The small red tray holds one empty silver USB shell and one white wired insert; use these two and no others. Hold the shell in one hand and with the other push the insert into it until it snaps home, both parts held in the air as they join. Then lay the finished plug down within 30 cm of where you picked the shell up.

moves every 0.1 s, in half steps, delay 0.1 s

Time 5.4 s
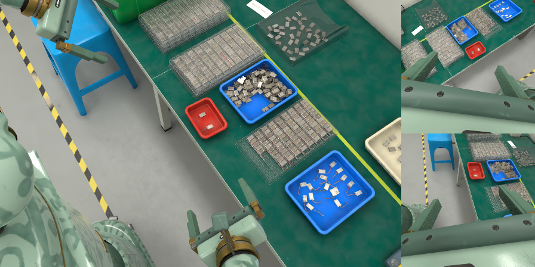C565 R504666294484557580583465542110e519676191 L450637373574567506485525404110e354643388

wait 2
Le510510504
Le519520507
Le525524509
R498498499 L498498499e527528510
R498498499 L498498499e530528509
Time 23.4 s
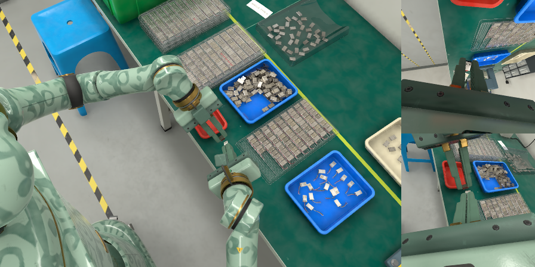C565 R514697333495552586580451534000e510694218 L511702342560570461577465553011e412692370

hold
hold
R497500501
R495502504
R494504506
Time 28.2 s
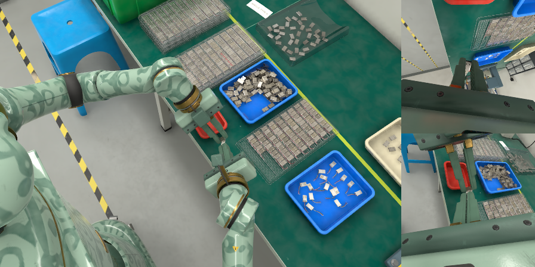C565 R512699334495551586580451534000e509695219 L511702342560571462579458545011e412691372

R496504500 L500498500505506496500
R493508503 L500498500508510495500
R492508502 L500498500510512492500
L501498498511514490500
R494506501 L501496498514516490500
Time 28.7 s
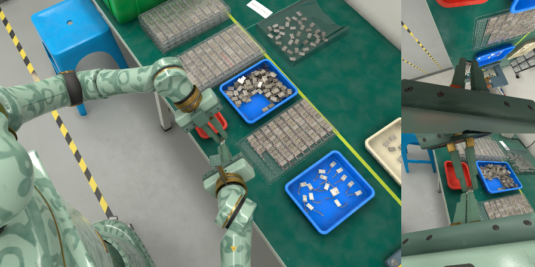C565 R511700334495551586580451533001e508696219 L511702342559571462580452535011e412690373

L501496498514516490500
R498500499500500500500 L498498499499498502500
L498498499492492505500
hold
hold
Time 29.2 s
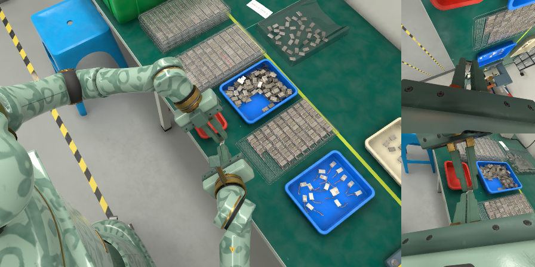C565 R511700334496550586580450533001e507696218 L511702342559571462581450532011e412689373

hold
R497500498 L501498498
hold
R496502500497498501500 L500498500502504497500
R496500500 L502498501506508494500
L502498501509510494500
L502496501509508494500
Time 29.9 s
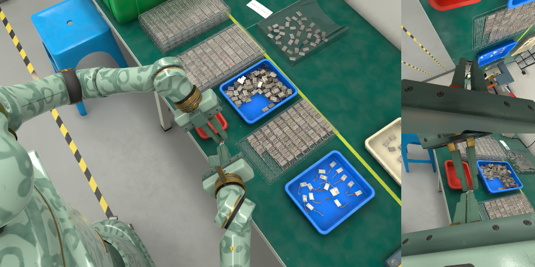C565 R511701334495551586580451534001e508696219 L511702342559571461581449529011e411689374

L502496501509508494500
R497500501 L502498501506508494500
L502498501505504496500
R499500502
hold
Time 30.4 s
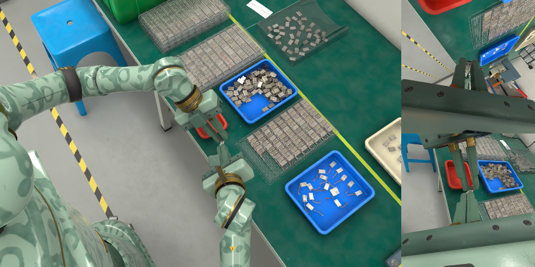C565 R511701334495551586580451534001e508696219 L511702343559571462580444520011e412688374

hold
R499500502
R501498503
R502498504
R503500507
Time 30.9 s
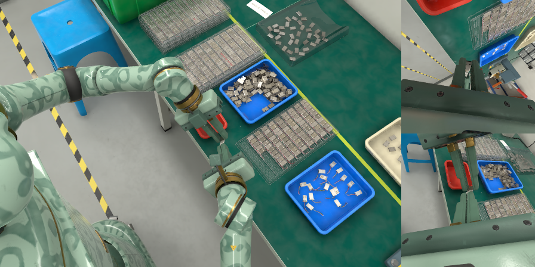C565 R511701334495551586580451534000e508696219 L511702343559571462580444520011e412688374

hold
R501500506
hold
hold
hold
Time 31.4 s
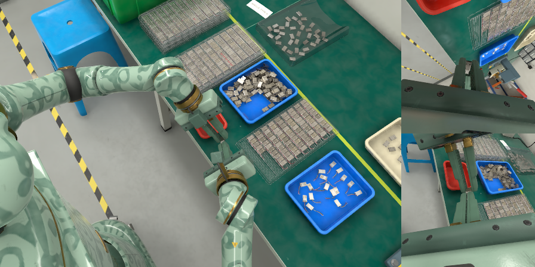C565 R512701336495551586580451534000e508695220 L511702343559571462580443520011e412688374

hold
R499500502
L498500499499500502500
R500502504 L498500499496498502500
L498498499493494503500
R500500504 L498498499493492503500
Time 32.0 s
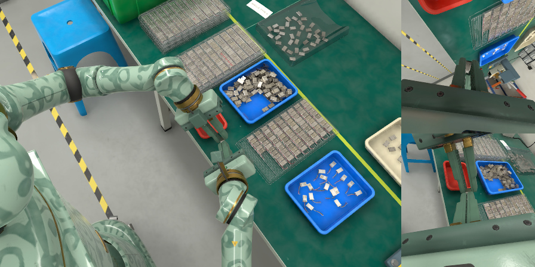C565 R512701336495551586580451534000e508695221 L511702343559571462581445522011e412688374

L498498499492490505500
R501500503 L498500499492490505500
L498500499494492506500
R499500502 L499500497494492506500
L499500497495494504500
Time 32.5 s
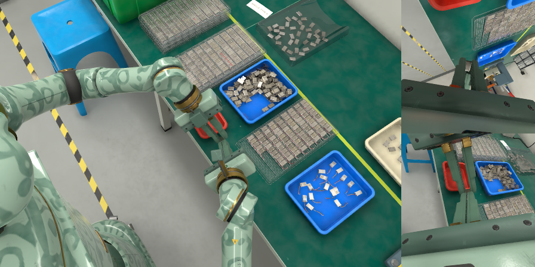C565 R512701337495551586580451534000e508695222 L511702342559571462581450532011e412689373

hold
hold
L500500500500500500509
L501500498
hold
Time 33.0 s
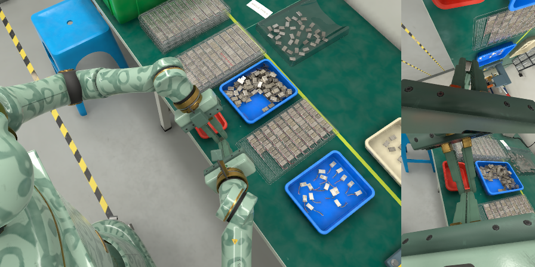C565 R512701337495551586580451534000e508695222 L511702342559571462581452534011e412690373

L502502497501500498509
hold
L502502497500500500509
L502502497
hold
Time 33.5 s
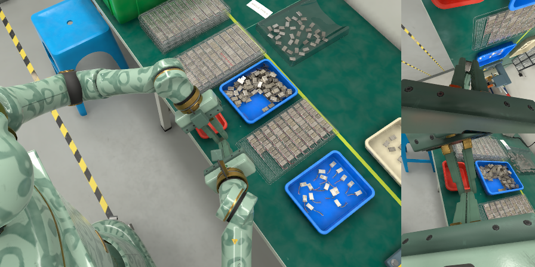C565 R512701337495551586580451534001e508695222 L511703342559571462580451534012e412690373

L499498502502498501500
L497496501506496502500
hold
L500498500
hold
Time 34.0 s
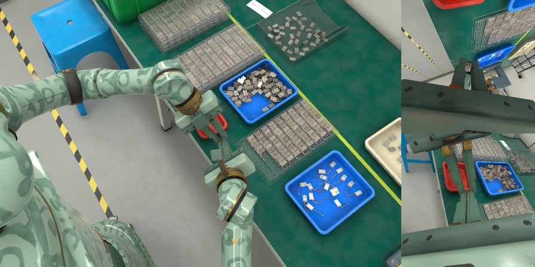C565 R512701337495551586580451534000e508695222 L511702342559573465580451534012e412689373

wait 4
L497496501
hold
hold
L500498500
hold
L500498500500500500490
hold
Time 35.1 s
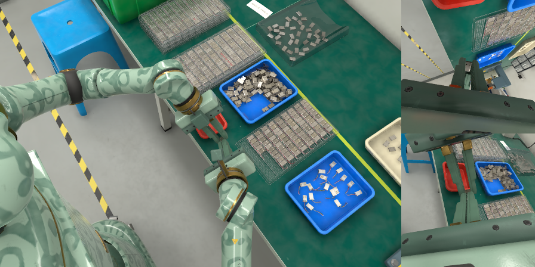C565 R512701337495551586580451534000e508695222 L511702342559573465580451534012e412689373

R499500502
R498504506
R498506511
R497508512
R497508512
